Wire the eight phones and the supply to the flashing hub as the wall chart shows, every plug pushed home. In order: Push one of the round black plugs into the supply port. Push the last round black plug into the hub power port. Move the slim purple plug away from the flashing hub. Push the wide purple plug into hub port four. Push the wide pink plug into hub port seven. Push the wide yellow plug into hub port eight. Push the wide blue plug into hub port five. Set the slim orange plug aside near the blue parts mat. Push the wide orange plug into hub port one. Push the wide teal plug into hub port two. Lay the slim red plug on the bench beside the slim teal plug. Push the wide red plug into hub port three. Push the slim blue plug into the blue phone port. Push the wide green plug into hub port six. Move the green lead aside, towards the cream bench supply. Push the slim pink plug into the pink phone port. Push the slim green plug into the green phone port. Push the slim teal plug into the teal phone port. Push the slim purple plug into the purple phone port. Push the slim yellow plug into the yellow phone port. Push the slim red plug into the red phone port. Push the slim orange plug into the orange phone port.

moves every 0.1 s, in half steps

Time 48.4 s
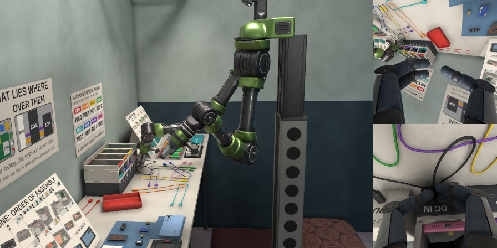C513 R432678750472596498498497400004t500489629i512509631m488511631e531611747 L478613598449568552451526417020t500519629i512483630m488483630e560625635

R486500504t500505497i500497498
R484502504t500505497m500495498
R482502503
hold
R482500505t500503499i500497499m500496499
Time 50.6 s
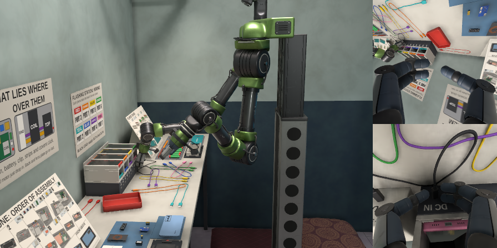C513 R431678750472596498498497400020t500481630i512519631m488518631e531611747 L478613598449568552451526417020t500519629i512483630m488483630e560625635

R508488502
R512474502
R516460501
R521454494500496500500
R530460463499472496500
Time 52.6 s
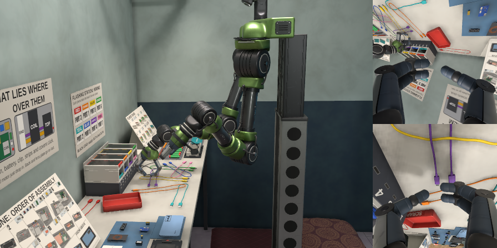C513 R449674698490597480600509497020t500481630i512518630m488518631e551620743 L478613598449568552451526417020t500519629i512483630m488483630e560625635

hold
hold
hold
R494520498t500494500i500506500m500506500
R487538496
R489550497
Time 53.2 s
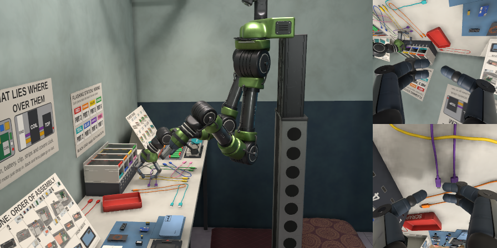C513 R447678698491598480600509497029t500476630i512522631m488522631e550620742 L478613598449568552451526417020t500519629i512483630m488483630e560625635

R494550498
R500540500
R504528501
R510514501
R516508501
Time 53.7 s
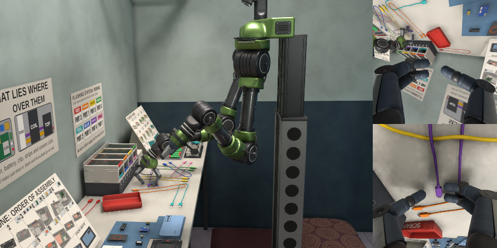C513 R447685697490597480600509497031t500475630i512523630m488523631e549619742 L478613598449568552451526417020t500519629i512483630m488483630e560625635

R521504500i500501500
R520502502i500501500
R514496502t500504498i500498499m500498499
R508492502t500508497i500495499m500495498
R498492501t500512494i500491497m500491497
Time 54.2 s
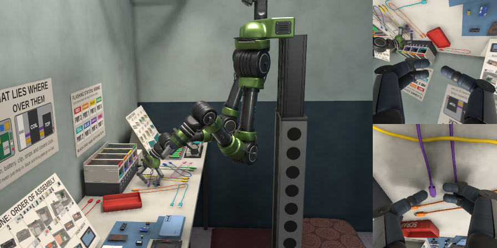C513 R450684697490597480600509496023t500480628i512520629m488521629e552620742 L478613598449568552451526417020t500519629i512483630m488483630e560625635

R489496501t500516491i500487495m500487495
R489502501t500498503i500499502m500499502
R496508501t500498504i500500502m500500502
R499512502t500491506i500505503m500505503
R501510502i500503501
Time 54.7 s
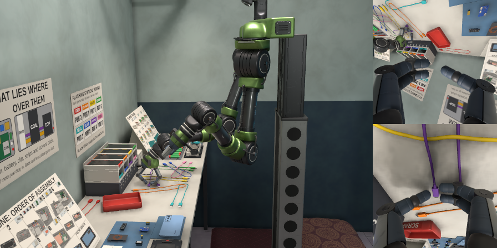C513 R449685697490597480600509496016t500483628i512516630m488516630e550620742 L478613598449568552451526417020t500519629i512483630m488483630e560625635

R501506502
R502504501
Ri500501501
hold
Ri500502501
hold
Ri500502501
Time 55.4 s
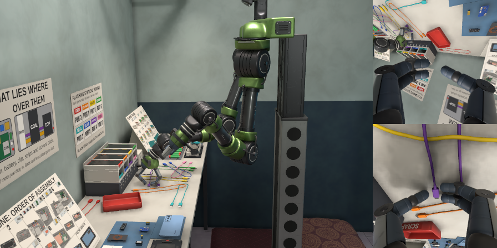C513 R449685697491597480600509497020t500481629i512517630m488518630e550620742 L478613598449568552451526417020t500519629i512483630m488483630e560625635

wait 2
R502502501
R502502499499498502500t500504501i500497501m500496501
Ri500496501
Rt500505500i500495500m500495500
Rt500505500i500495500m500495500
Rt500505500i500495500m500495500
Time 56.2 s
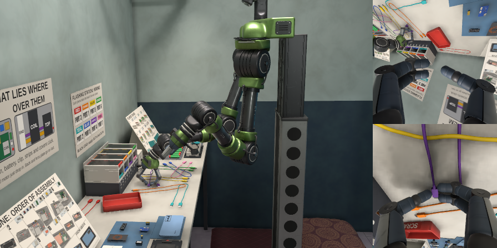C513 R449686697490597480600509497008t500487630i512512630m488512631e550620742 L478613598449568552451526417020t500519629i512483630m488483630e560625635

Rt500505500i500495500m500495500
Rt500500499i500501500m500497500
Rt500504497i500498498m500497498
hold
Ri500497499m500497498
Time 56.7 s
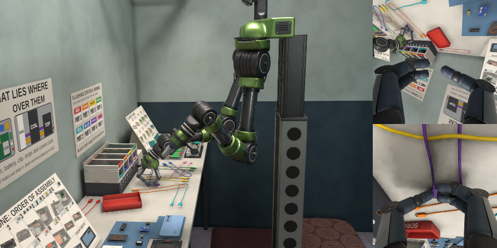C513 R449685697490597480600510497004t500490628i512511630m488510631e550620742 L478613598449568552451526417020t500519629i512483630m488483630e560625635

Rt500503499
Rt500504499i500496499m500496498
R501500502t500504498i500496498
R501496502t500505498i500495498m500495497
R501488504i500495497
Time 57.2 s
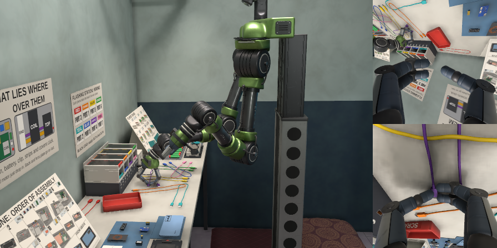C513 R449685697490597480600509497004t500490629i512510631m488510631e550620742 L478613598449568552451526417020t500519629i512483630m488483630e560625635

R502476507t500506497
R505466512499504498500t500507496i500495497m500494497
R509462511486524490500i500494497
R512464510475548480500t500508495
R514468508466568473500
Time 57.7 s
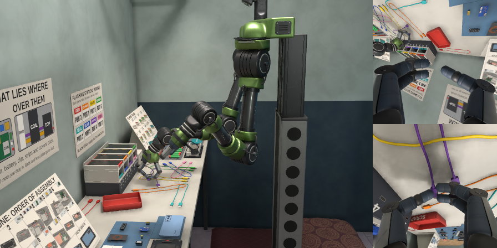C513 R450678699492596474599503484004t500490629i512510630m488510631e552620743 L478613598449568552451526417020t500519629i512483630m488483630e560625635

R514472508463576470500t500509494i500493496m500493496
R514476508462582472500
R514480510464582473500t500510493i500492496m500492496
R514486510466584473500
R512490510468584476500t500511492
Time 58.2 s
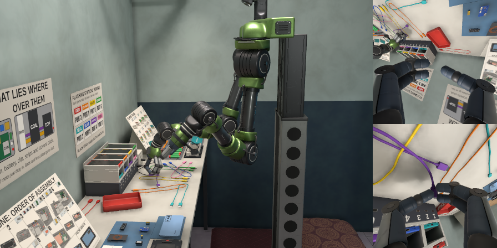C513 R453672700487586451563469429003t500490629i512510630m488510631e552621745 L478613598449568552451526417020t500519629i512483630m488483630e560625635

R510494507470586476500t500512492i500491495m500491496
R510496509471586477500
R510500509473586479500
R510502509473586479500t500513491i500490494m500490494
R510504509472588481500
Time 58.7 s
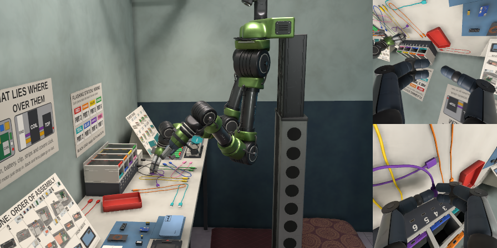C513 R454671702466578448501445416003t500490629i512510631m488510631e555622746 L478613598449568552451526417020t500519629i512483630m488483630e560625635

R510504509474588482500t500514490i500489493m500489494
R510506509476588482500
R510508509476588482500t500515489i500488493
R510508509476590482500m500488493
R509508511476590482500t500516488i500487492
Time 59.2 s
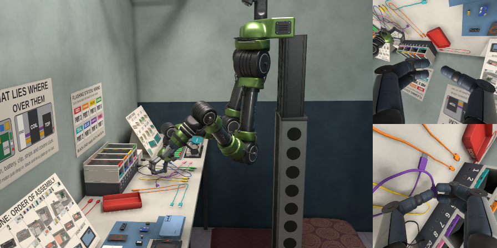C513 R456673704445576465443435449003t500490629i512510631m488510631e557622746 L478613598449568552451526417020t500519629i512483630m488483630e560625635

R507508511476590482500
R507508511476588482500
R508508509475588484500
R509508511476588482500
R509506511474588482500
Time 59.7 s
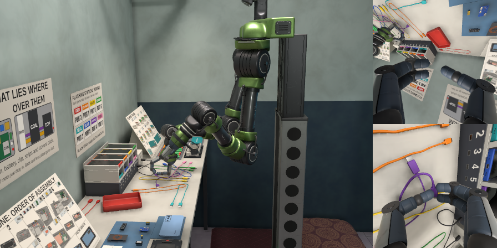C513 R457674706440580492420441511003t500490629i512510631m488510631e557622745 L478613598449568552451526417020t500519629i512483630m488483630e560625635

R509506511474588482500
R507506511472588481500
R507506511473588479500
R507504511471588479500
R507504511471586477500
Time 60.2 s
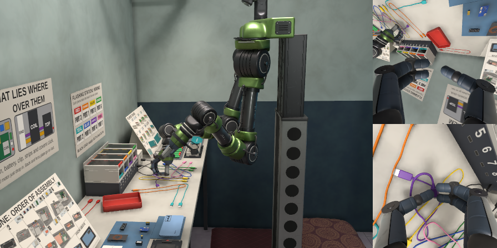C513 R459675709455589512442461572003t500490629i512510631m488510631e555622745 L478613598449568552451526417020t500519629i512483630m488483630e560625635

R508504509470586474500
R508504509468584474500
R505506510468584474500
R505506510467582471500
R505508510467582469500
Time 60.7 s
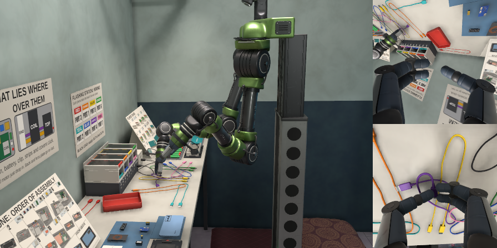C513 R460677710484598509495490599003t500490629i512510631m488510631e552621747 L478613598449568552451526417020t500519629i512483630m488483630e560625635

R507508511466582467500
R507508511464580466500
R507508511464576466500
R506508508469564470500
R508508502478548477500
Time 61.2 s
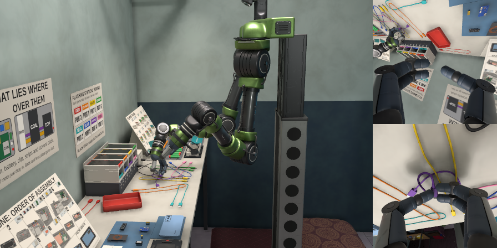C513 R462678712509599485551508586003t500490629i512510631m488510631e551621750 L478613598449568552451526417020t500519629i512483630m488483630e560625635

R525518487487528488500
R547528470
R560532461498504499500
R557528463
R542522471
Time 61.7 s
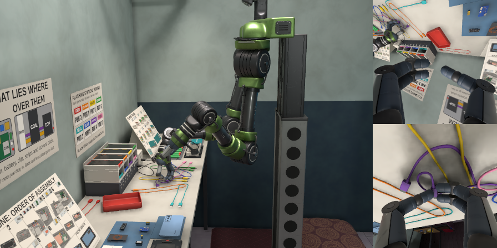C513 R472684705511597481559509580003t500490629i512510631m488510631e559623750 L478613598449568552451526417020t500519629i512483630m488483630e560625635

R529518481
R513510491t500517487i500486491
hold
hold
hold
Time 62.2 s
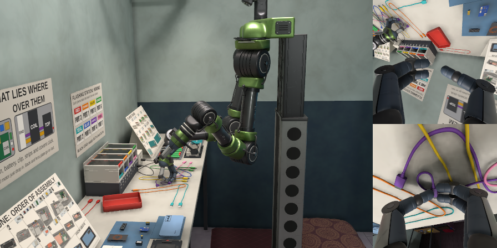C513 R474685703511597480559510580003t500490629i512510631m488510631e561624750 L478613598449568552451526417020t500519629i512483630m488483630e560625635

R504498501
R501492502
R498478506
R495468509502496501500
R496472507511476512500
